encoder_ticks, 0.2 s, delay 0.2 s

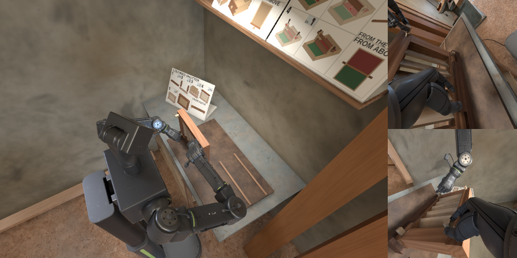R joints 59 12 -83 116 35 -63 0, 376 156 279, 44 10 -89, -8 99 8, 3, tips 13 28 104, 13 51 106, 5 37 55, -8 35 49, -18 34 45. L joints -45 54 20 118 77 -43 -71, 332 372 140, 29 18 -94, -46 89 3, 13, tips 12 -21 105, 13 -58 106, 6 -36 62, -8 -34 56, -18 -32 50. Torso joints 877. Base. Camera 112 -436 1278, 25 57 -78, 88 -46 -5
2720,2188,1107,3372,2448,1336,2049,3,13,28,104,13,51,106,5,37,55,-8,35,49,-18,34,45,1536,2659,2277,3387,2926,1555,1240,13,12,-21,105,13,-58,106,6,-36,62,-8,-34,56,-18,-32,50,877,0,0,2048

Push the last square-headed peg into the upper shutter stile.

2732,2190,1116,3336,2477,1363,2019,0,14,34,102,14,46,104,5,37,56,-8,35,49,-18,35,45,1536,2659,2277,3387,2926,1555,1240,14,12,-21,105,12,-58,106,6,-36,62,-8,-34,55,-18,-32,49,877,0,0,2048
